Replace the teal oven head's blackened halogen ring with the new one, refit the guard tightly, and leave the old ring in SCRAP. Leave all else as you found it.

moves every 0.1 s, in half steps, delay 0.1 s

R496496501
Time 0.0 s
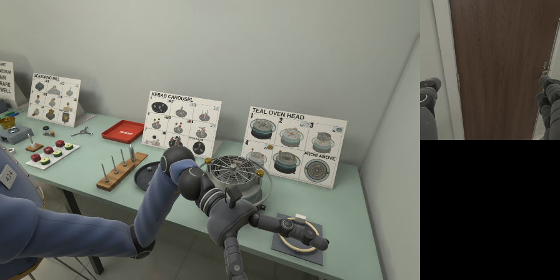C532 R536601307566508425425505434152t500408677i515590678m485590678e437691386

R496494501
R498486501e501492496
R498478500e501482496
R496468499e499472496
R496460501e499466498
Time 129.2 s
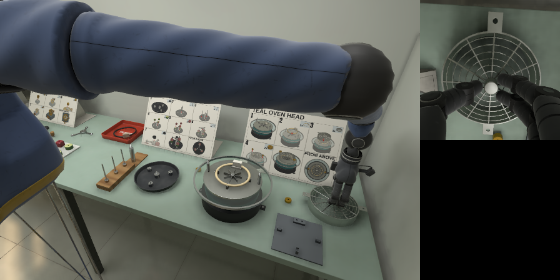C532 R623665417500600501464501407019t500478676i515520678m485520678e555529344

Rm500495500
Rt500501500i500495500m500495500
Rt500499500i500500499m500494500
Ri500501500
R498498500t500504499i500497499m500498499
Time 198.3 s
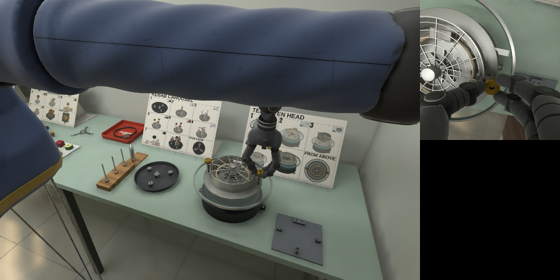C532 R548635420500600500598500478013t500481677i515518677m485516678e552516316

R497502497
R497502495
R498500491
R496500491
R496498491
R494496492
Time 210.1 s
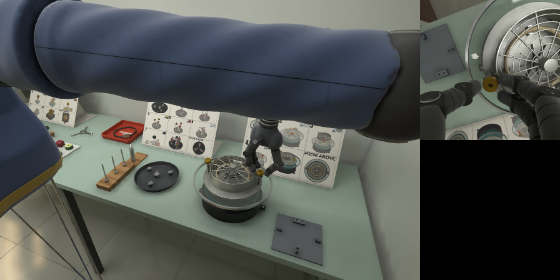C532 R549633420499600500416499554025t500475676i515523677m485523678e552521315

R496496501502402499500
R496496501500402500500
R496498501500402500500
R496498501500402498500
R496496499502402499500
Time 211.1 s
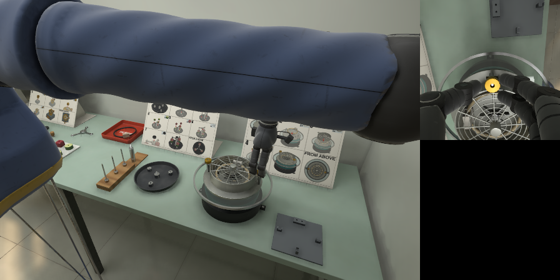C532 R548633421500600501469501405026t500475676i515524678m485523678e552522316

R495498497500400500500
R494496499500400498500
R496498499502402499500
R496498499502404500500
R495500497500402500500
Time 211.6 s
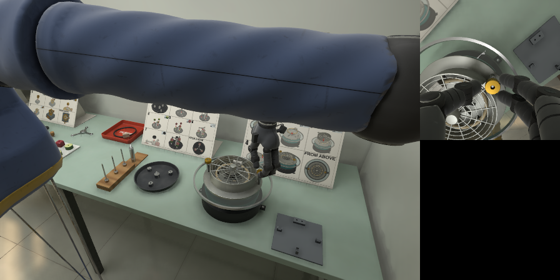C532 R548634421500600501557501418026t500475676i515524678m485523678e552522315

R495500497500404500500
R497500497500416500500
R497498497500436500500
R496498499500462498500
Re500480500
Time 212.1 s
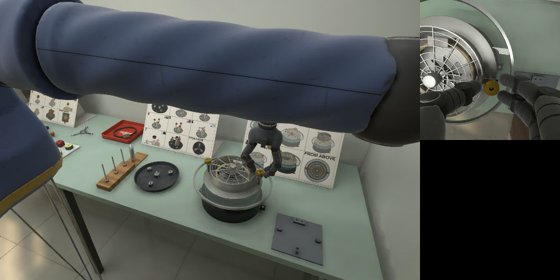C532 R548634420500600500597501477026t500475676i515524678m485523678e552522316

Re500480500
Re500480500
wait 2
R499494496500504500500t500503500i500496500m500497500
R499492494500508502500t500504500i500495500m500496500
R497494495500510500500t500504500i500495500m500496500
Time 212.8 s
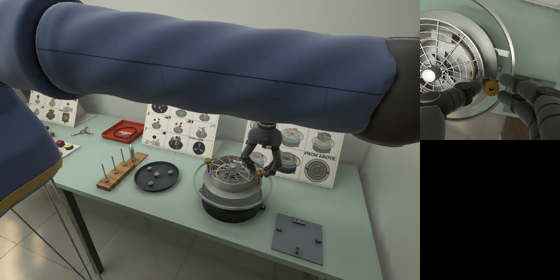C532 R548634420500600500598500478023t500476676i515522678m485522678e552522315

R497496497500510500500t500504500i500495500m500496500
R496496499500512500500t500499500i500495500m500496500
R498496500500516500500i500499500m500496500
R498498500500526500500m500495500
R496498499500542500500t500505499i500496498m500498499
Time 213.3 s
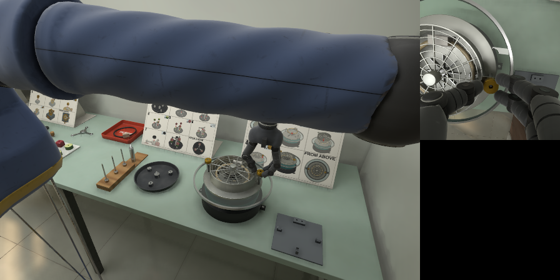C532 R548634420499600500594501466018t500477677i515518679m485517678e552522315

R496498501500564500500t500509498i500493498m500496498
R498498501498582500500t500512496i500491497m500493497
R498498500498590500500
R500498500500592500500i500491497m500492497
R500496500500594498500
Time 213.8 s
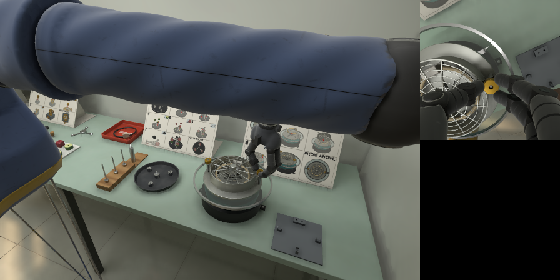C532 R548634420499600500551501414014t500480676i515516678m485516678e552523315

R500496500499592498500
R500498500498592500500
R500498500500592500500
R500496498500594500500
R500496498500594500500
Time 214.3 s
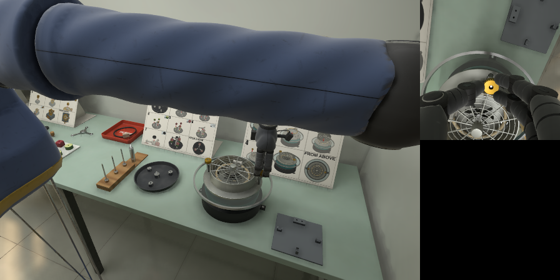C532 R548634420500600501468500405013t500480676i515516678m485516678e552523315

R500496498498592500500
R499496498498592500500
R499496498498592500500e501496502
R499496498500592500500
R499496498500592500500
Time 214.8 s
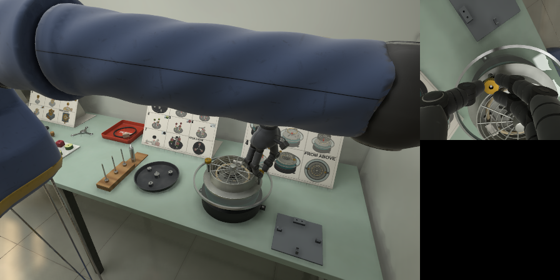C532 R549634420499600500408499462013t500480676i515516678m485516678e552522315

R499496498498594500500
R499496498498592500500
R499498498498592500500
R497496497500594500500
R497496497500594498500
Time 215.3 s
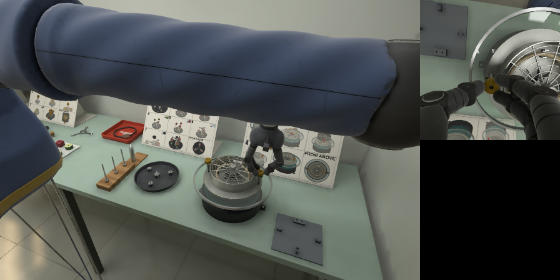C532 R549634419499600500411499545013t500480676i515517678m485516677e552523314

R497496497498592500500
R497496497498592500500
R496498499500592500500
R496496499500592500500
R497496497500594500500
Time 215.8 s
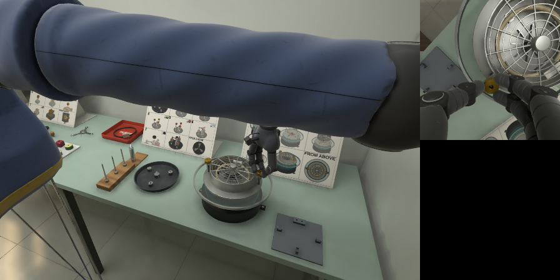C532 R548634419500600501476499597013t500480676i515517678m485516677e552523314

R496496499498594500500
R496496499498592500500
R496496499500592500500
R496496499500592500500i500490496m500495498e502490500
R496496499500590500500
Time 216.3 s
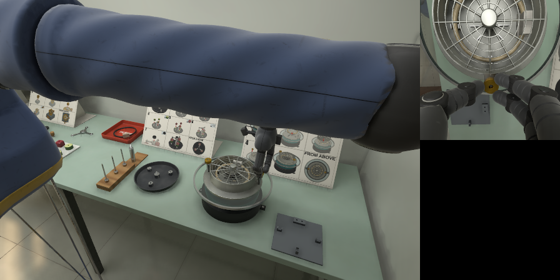C532 R548634419499600500558500582013t500480676i515516678m485515677e552523314

R496496501500586500500
R496496499500566500500
R496496499500534500500
hold
Rt500508497i500492497m500496499
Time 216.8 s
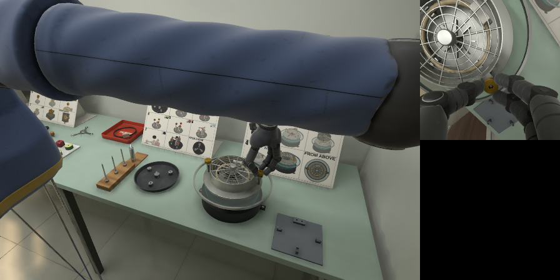C532 R548634419499600501592500540013t500480676i515516678m485515677e552523314

Rt500507498i500493497m500497499
Rt500505498i500495498m500498499
R498496500499492498500t500502499i500498499m500499499
R498496500499482498500t500499500i500501500m500501500
R496494499500462498500t500498500i500502500m500502500
R497492497500442500500t500497500i500503500m500504500
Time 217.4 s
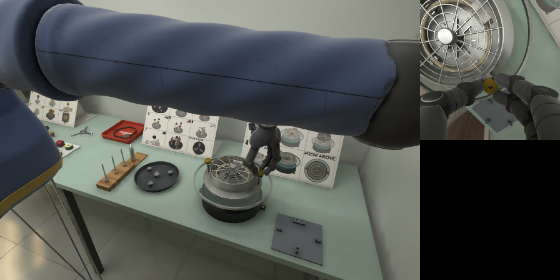C532 R548634419500600500587500548016t500478676i515517678m485516677e552523315

R499492498500422500500t500496500i500504500m500504500
R499492498500408500500t500498500
R499494498500404500500i500504500m500504501
R499494498500406500500
R498496500500406500500
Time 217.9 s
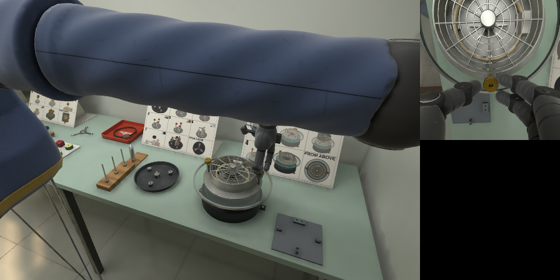C532 R548633419500600500528500596024t500475676i515522678m485522678e552523314

R498496500500406500500m500502500
R498496500500406500500
R498496500500408500500
R498498500500406500500
R498498500500404500500
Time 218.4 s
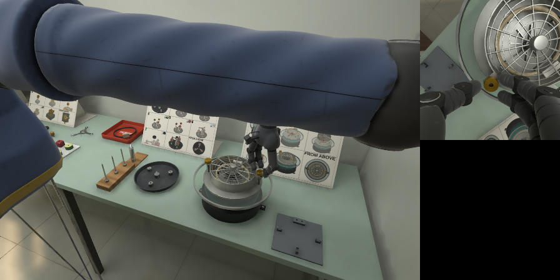C532 R549633419500600500445500583026t500475676i515524678m485524678e552523314

R498496500500402500500
R498496500500402500500e501496504
R498496501500400500500
R498496501500402500500
R496498499500402500500
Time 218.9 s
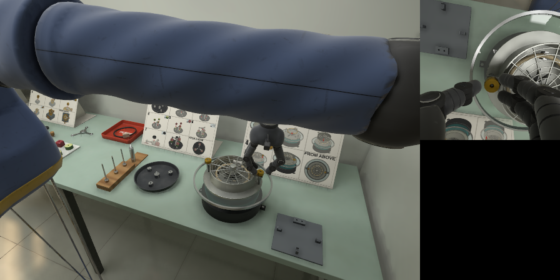C532 R549633420500600500400500507026t500475676i515524678m485524678e552523315

R496496499500402500500
R496496501500400500500
R496496501500402500500
R496496501500402500500
R496496499500402500500
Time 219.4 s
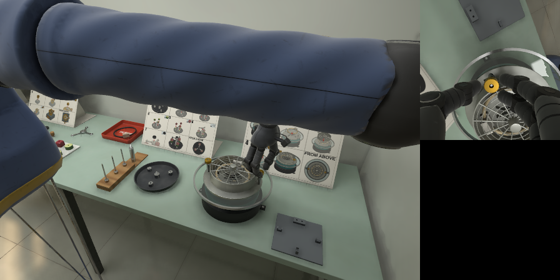C532 R549633420500600499433500426026t500475676i515524678m485524678e552523316

R494498499502402500500
R494498499502402500500
R496496499500402500500
R496496499500402500500e501494502
R496498499500402500500
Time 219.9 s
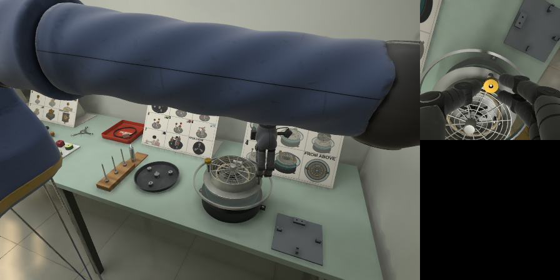C532 R548633420500600500519500402026t500475676i515524678m485524678e552523316

R496498499500402500500
R495502497500402500500
R495500497500402500500
R497498497500414500500
R497498497500432500500
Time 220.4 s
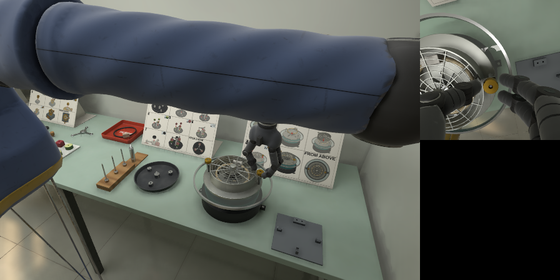C532 R548634420501600500589499454026t500475676i515524678m485524678e552523315

R497498497500458500500
R496498499500484500500
R498496500
R498496500500500500500
hold
